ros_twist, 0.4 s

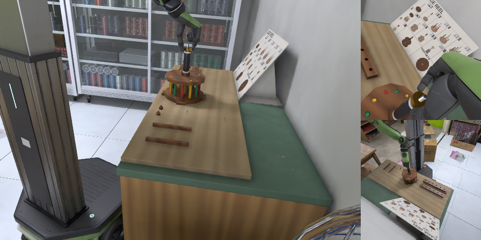R 306 -401 964, 2 -3 -100, 82 -57 3, 19, tips 13 23 125, 17 70 126, 7 43 73, -10 40 64. Base. Camera -583 -832 1169, 79 39 -48, 47 -88 7

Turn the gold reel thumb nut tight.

twist: {linear: {x: -0.004, y: -0.004, z: -0.005}, angular: {x: 0.03, y: -0.01, z: -0.02}}
gripper: {position: 0.000}
thumb: {thumb_x: -0.002, thumb_y: 0.017, thumb_z: 0.000}
index: {index_x: 0.000, index_y: -0.012, index_z: 0.000}
middle: {middle_x: 0.000, middle_y: 0.000, middle_z: 0.000}
ring: {ring_x: 0.000, ring_y: 0.000, ring_z: 0.000}
cmd_vel: {linear: {x: 0.000, y: 0.000}, angular: {z: 0.000}}
